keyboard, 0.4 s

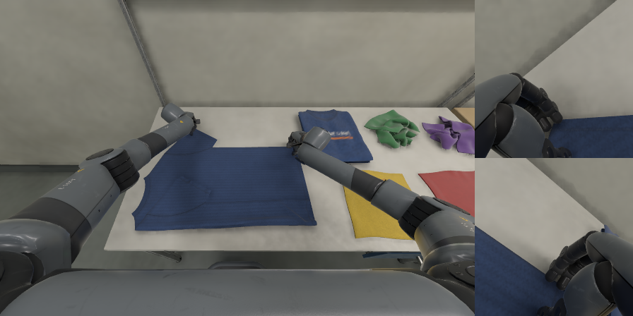R 261 664 517, 0 100 1, 1 -1 100, 31, tips 16 23 123, 26 70 125, 6 71 124, -15 71 121. L -232 658 639, 0 100 1, 1 1 -100, 32, tips 17 -23 124, 26 -71 125, 6 -71 124, -15 -71 121. Base. Head 0 55. Camera 1506, 0 82 57, 100 0 0

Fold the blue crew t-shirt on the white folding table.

R> f4 L> f4 x1
